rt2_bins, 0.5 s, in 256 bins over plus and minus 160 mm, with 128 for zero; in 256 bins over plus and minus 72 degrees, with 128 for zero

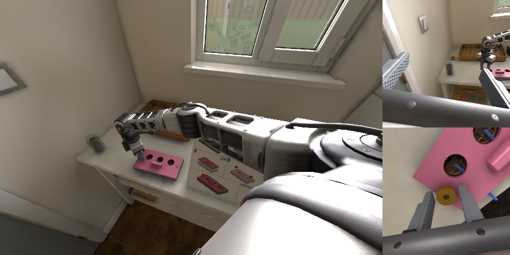R 560 -67 52, 0 0 -100, -100 0 0, 38. L 339 423 423, 77 -63 -7, -61 -71 -35, 110. Base. Head -36 42. Camera 108 -49 574, 60 -44 -67, -59 -81 0

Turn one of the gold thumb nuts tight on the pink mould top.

0 128 128 128 128 128 228 166 128 128 128 128 128 128 0 128 128 128 128 128
